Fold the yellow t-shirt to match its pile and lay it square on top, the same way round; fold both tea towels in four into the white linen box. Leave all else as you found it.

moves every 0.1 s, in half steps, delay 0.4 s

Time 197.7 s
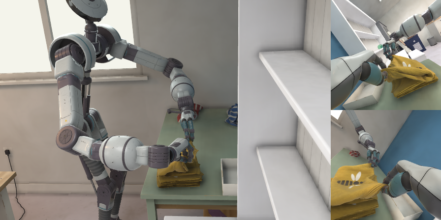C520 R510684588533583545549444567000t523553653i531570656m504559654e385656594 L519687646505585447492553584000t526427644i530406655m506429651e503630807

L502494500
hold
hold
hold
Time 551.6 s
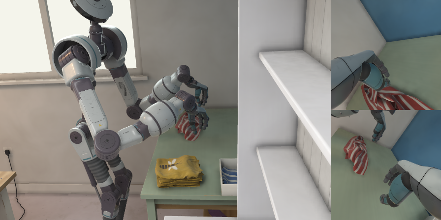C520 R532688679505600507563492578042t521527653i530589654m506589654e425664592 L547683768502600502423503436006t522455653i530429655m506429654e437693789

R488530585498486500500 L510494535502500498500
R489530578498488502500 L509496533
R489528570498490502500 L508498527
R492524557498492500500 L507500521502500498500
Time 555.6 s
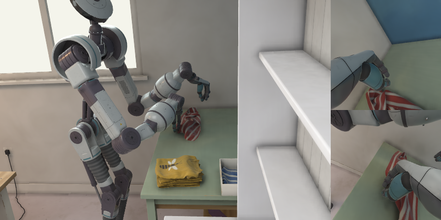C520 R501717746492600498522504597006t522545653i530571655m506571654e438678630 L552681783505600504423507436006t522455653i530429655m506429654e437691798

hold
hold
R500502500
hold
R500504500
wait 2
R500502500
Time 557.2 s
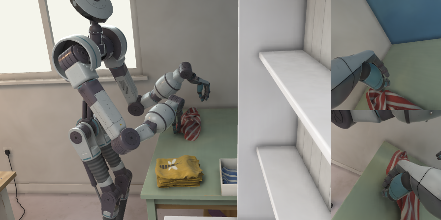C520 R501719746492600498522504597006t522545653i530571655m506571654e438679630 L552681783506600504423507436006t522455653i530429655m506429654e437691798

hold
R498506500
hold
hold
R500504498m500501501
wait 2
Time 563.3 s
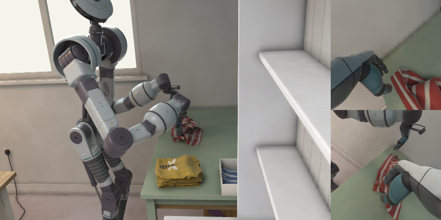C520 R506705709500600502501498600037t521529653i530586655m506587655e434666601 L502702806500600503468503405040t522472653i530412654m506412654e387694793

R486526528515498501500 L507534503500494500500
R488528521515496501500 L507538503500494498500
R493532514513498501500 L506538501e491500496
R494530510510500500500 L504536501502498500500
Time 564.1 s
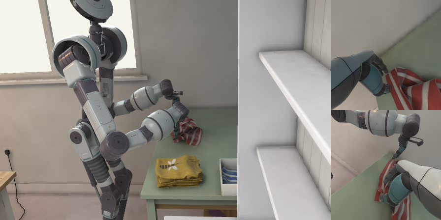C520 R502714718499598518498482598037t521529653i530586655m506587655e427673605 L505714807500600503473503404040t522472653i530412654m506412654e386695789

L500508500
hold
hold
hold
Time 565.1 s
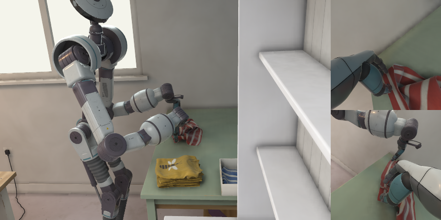C520 R502718719499598521498479598037t522530653i530586655m506587655e425674606 L505719807501600503473503404040t522472653i530412654m506412654e385695788

L500506500
hold
Rt500499500
hold
hold
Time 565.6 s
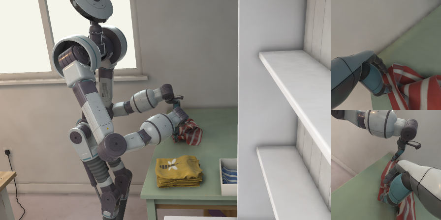C520 R501718719499598520498480598036t521530653i530586655m506587655e425674606 L505719807501600503473503404040t521472653i530412654m506412654e385695788

Rt501498501
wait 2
Lt500498500i500501500
Lt500494500i500504500m500504500
Li500505500
Li500505500m500504500
Rt501497501 Lt500495500i500505500m500504500
Lt500495500i500505500m500504500
Lt500495500i500505500m500504500
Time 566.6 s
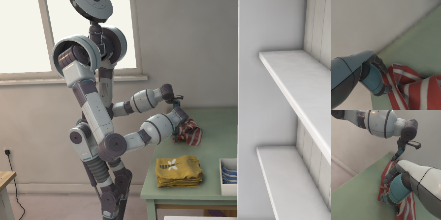C520 R501718719499598520498480598036t521530653i530586655m506587655e425674606 L505719807501600502473502404036t521470653i530415654m506414654e385695788

Rt501497500 Lt500495500i500505500m500504500
Lt500494500i500505500m500504500
Lt500494499i500505500m500504500
Lt501493499i500505500m500505500
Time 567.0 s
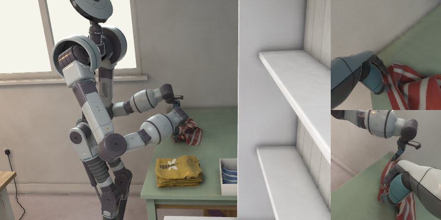C520 R501718719499598520498480598037t521530654i530586655m506587655e425674606 L505719807501600502473502404026t521466654i530421655m506419654e385695788

Lt501494500i500505500m500505500
Li500505500m500505500
Lt500495500i500505500m500505500
Lt500494500i500506500m500505500
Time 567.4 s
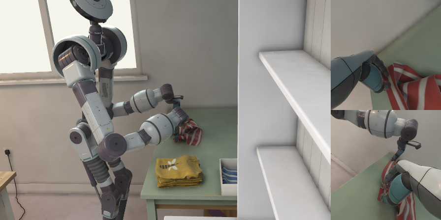C520 R501718719499598520498480598037t521529653i530586655m506587655e425674606 L505720807501600502473503404015t521461653i530427655m506424654e385695788

Lt500493499i500506499m500505500
L500506502t501493499i500506499m500505500
Rt501497501 Lt501493499m500505500
L500506502m500505500
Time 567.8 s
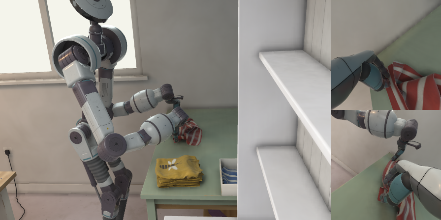C520 R501718719499598520498480598037t521529653i530586655m506587655e425674606 L505719807501600503473503404004t521456654i530433655m506430654e385695788

Lt501493499m500504500
Lt501492499
Lt501488496i500508497m500503498
Lt503476491i499516493m501506496
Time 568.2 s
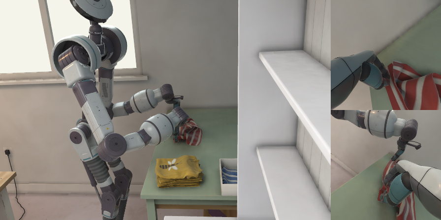C520 R501718719499598520498480598037t521529653i530586655m506587655e425674606 L505720807501600503473503404000t521452654i530437655m506437655e385695788

Lt504467485i498523490m501510495
Rt502496500
R500506500 Lt505469486
hold
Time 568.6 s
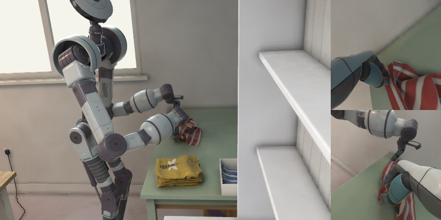C520 R501718719499598520498480598037t521529653i530586655m506587655e425674606 L505720807501600503473503404000t521450654i530437655m506440654e385695788

hold
Rt501497501
hold
hold
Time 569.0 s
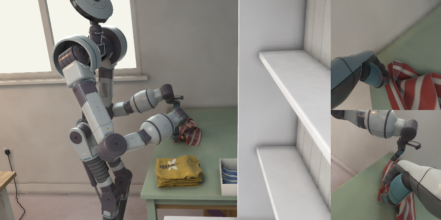C520 R501718719499598520498480598037t521529654i530586655m506587655e425674606 L505720807501600503473503404000t520449653i531440654m505442653e385695788

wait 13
Rt500497501
hold
hold
hold
hold
hold
hold
hold
hold
Rt501497500
hold
L500506502
L501506506
Rt500497500 L500504510
L501504514
L502504518
L502506520
L502504520
L501504522
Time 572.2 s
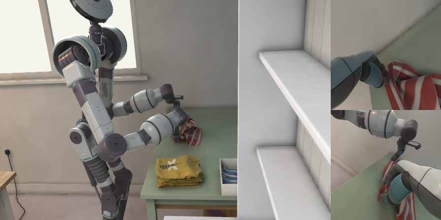C520 R501718719499598520498480598037t521529653i530586655m506587655e425674606 L505720808501600503473503404000t520449653i531440654m505442653e385695789

Rm500498499 L501506522
Rt501500500i500499500 L502506518
Rt501505500i500497500m500495499 L501504514
Rt501509499i500494499m500493498 L501504512
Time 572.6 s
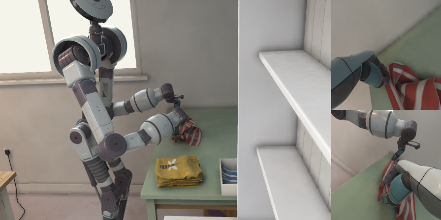C520 R501718719499598521498479598038t521529653i530586655m506589655e425674606 L505720812501600503473503404000t520449653i531440654m505442653e385695790

Rt501511498i500493498m500492498 L500506510t505468486
Rt500506499i500496499
Rt500501500i500499500
Rt499491502i500507502m500496499
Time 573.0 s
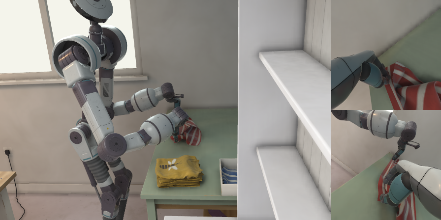C520 R501718719499598521498479598036t522531653i530585655m506591656e425674606 L506720815501600502473503404000t520449653i531440654m505442653e385695791

Rm500495498
Rt499492501m500494498
Rt500493501i500502500m500492498
Rt500493501m500492498
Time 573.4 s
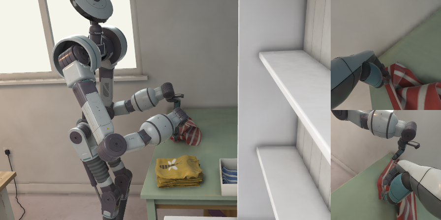C520 R501718719499598521498479598027t522538652i530580653m506591656e425674606 L506720815501600502473503404000t520449654i531440654m505442653e385694791

Rm500491497
Rt500493501m500491497
Rm500490497
Rm501490497
Rt500494501m501490497
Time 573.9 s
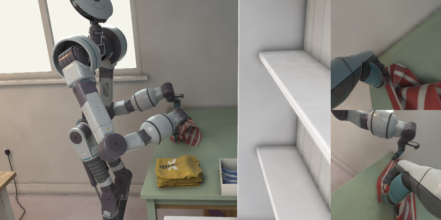C520 R501718719499598521498479598038t521530653i530587655m505590655e425674606 L506720815501600502473503404000t520449654i531440654m505442653e385694791

Rt500494501m501490496
Rm500489496
Rt500494501
hold
hold
hold
Rm501489497
Rm501489496
hold
Rt501494501m500490496
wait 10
Rt500495501m500490497
hold
hold
hold
hold
L499504504
R501502494498502500500t500493500i500501500m500492496 L500500500t504474489i498513494m501502497e499496515
R501498494496500499500 L499492496t502495496i499497499m499488500e500492529
R499488496489494498500m500501500 L500482498500504500500t501517500i500479501m499479501e502488547
R497478497484486500500m500507503 L499476506500506500500t501522501i498474500m499478502e502488545
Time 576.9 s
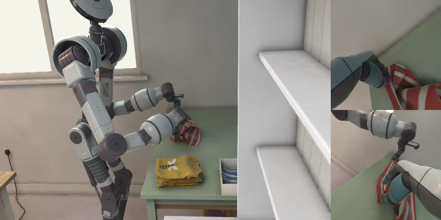C520 R501718720499598521498479598037t521529653i530587655m506587655e425674606 L506720815501600502473503404000t520449654i531440654m505442653e385694791

R495472497482478500500t500504500m500508503 L501478514500506500500t501523502i499481501m501485501
R495474495483474498500t500505500 L506480517500508500500t500513500i499488499m501488500
R497484497489482498500t500505500m500503501 L503490512i499496500
L501496504
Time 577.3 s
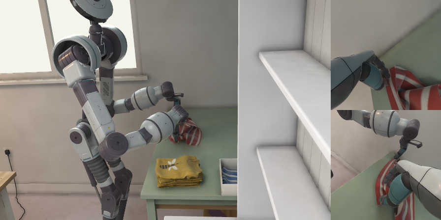C520 R501715718499599514493486599042t521522654i530588655m506582653e429672606 L506717815501600503471503404017t521460653i531422655m505423654e385693799

Li500499500
hold
hold
hold
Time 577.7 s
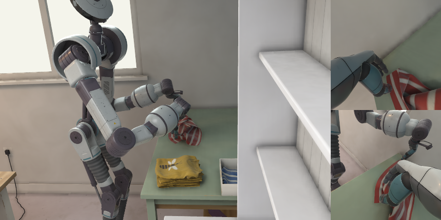C520 R500712717499600506481494598040t521527654i530588655m506588655e436668607 L506714818501600503468503405041t521473653i530411655m505411654e386692802

R498502500
hold
R498502500
R498502500
hold
R498502500
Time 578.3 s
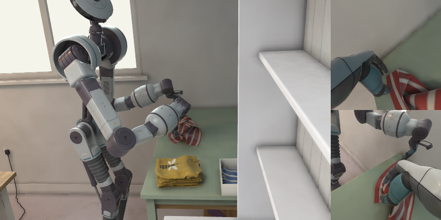C520 R500712717499600506481494598040t521528654i530588655m506588655e436668607 L506714818501600503468503405042t521473653i530411654m505411654e386692802

hold
hold
R500502500498494500500 L501502496498502502500
R500504498498488498500 L504504491
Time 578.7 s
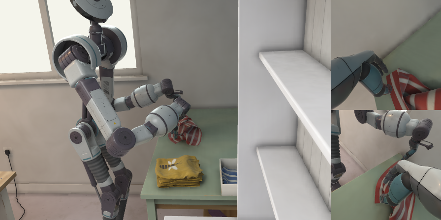C520 R500712717499600506481494598040t521528654i530588655m506588655e436668607 L506714818501600503468503405042t521473653i530411654m505411654e386692802

R500506498498484498500 L508506488501504504500
R498512498498482498500 L505510487501506504500
R498514498495482497500 L504510489499506504500
R498516498495484497500 L501512494499504504500
R500514500498490498500 L502512498
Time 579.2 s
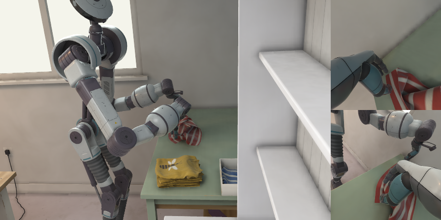C520 R500713717499600504474496596040t521528654i530588655m506588655e438668607 L507714816499600503466502406042t521473653i530411654m505411654e387692802

R498516502 L500512500
R498514500 L500510500
R500512500 L500508500
hold
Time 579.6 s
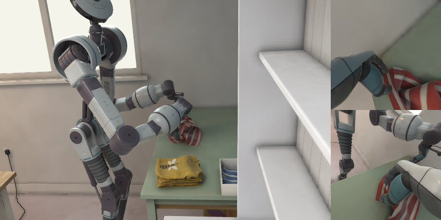C520 R500716717501600502463499593040t521528654i530588655m506588655e440667609 L508717814497600503463501407042t521473653i530411654m505411654e388692802

R500502500
hold
hold
hold
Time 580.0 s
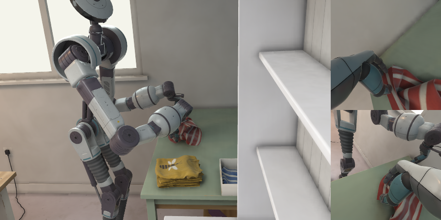C520 R499718717501600502463499593040t521528654i530588655m506588655e440667609 L508718814497600503463501407042t521473653i530411654m505411654e387692802

hold
hold
R502498500
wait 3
R500502500
R500504500 L498504500
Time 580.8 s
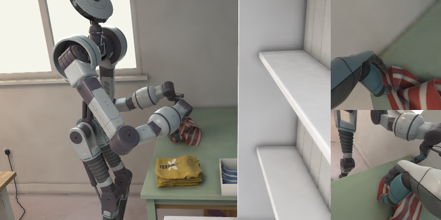C520 R500718717501600502463499593040t521528654i530588655m506588655e440667609 L508718814497600503463501407042t521473653i530411654m505411654e387692802

R500506500 L498506500
R500506500 L500506500
R500506500 L500506500
R500506500 L500506500
R500508500 L500506500
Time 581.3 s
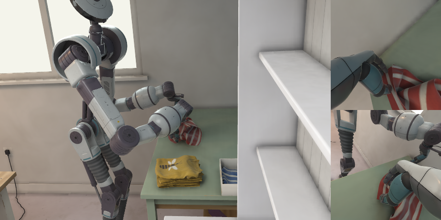C520 R500719717501600502463499593040t521528654i530588655m506588655e440667609 L507719814497600503463501407042t521473653i530411654m505411654e387692801

L500508500
hold
Ri500501500
hold
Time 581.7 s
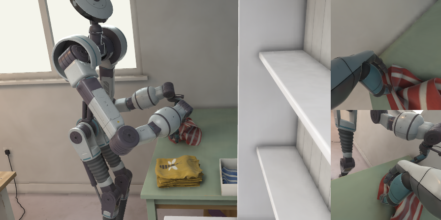C520 R500719717501600502463499593040t521528653i530588655m506588655e440668610 L507720814497600503463501407042t521473653i530411654m505411654e386692801

hold
R502500498511496504500 L500506500500500500500
R501496496518492508500 L500506500498500498500t500500501
R501496494521486510500t500501499
R499498494514478507500t501501499 L500506500498500500500
R497500497502472502500 Lt500501500
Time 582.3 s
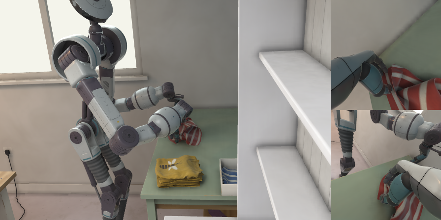C520 R500719717501600502463498593040t521528653i530588655m506588655e439668609 L507720814497600503463501407042t521473653i530411654m505411654e386692801

R496502499493474497500 L502506502
R497506503486482493500 L500506502498500500500i500501501
R497506503483492489500t500500501
R497506503486498491500 L500506500498500502500
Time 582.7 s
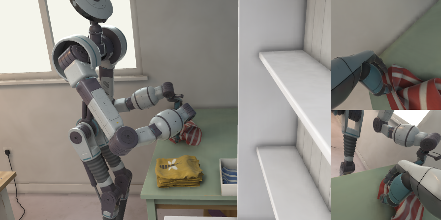C520 R499718716495599514452486587039t521528653i530588655m506588655e441667610 L507720814498600501464500407041t521472654i530410654m505411654e386692801

R498504502490500494500t499499501 Li500499500
R500504502
Rt500499500
hold
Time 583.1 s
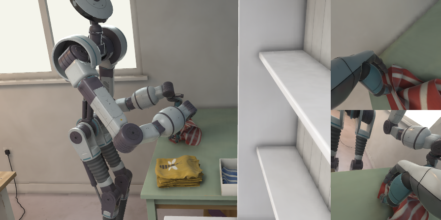C520 R498719716500600504442497582039t522529653i530588655m506588655e445665612 L507720815498600501464500407042t521474653i530412655m505411654e386692801

hold
Li500499500
hold
R502506500
hold
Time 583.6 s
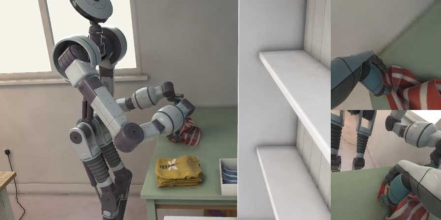C520 R498719716501600501442500582040t521528653i530588655m506588654e445665612 L507720815497600501464500407042t521474653i530411654m505411654e386692801

Ri500499500 Li500498501
hold
Rt501500500
L500508500
Ri499500500
Ri499500500
Ri500500501 Li500498500
Ri501500500
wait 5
Rt499500500
L500506500
hold
hold
Ri500501501 L500506502498500500500t500498500i500499500
Rm500501500 Lt500495500i500504500m500504500
Lt500494500i500504500
Lt500495500i500504500m500504500
Ri500501500 L500508500t500495500i500505500m500505500
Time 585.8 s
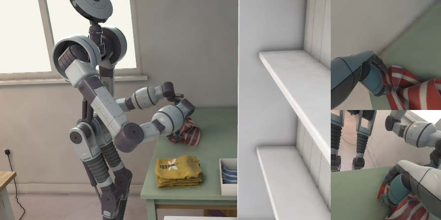C520 R498719716501600501442500582039t521528653i530588654m506588654e445665612 L507720814498600501464500407042t521474653i530410654m505411654e386692801

Lt500495500
R500508500 Lt500495499i500504500m500505500
Lt500494499i500505500m500505500
L502506500i500505500
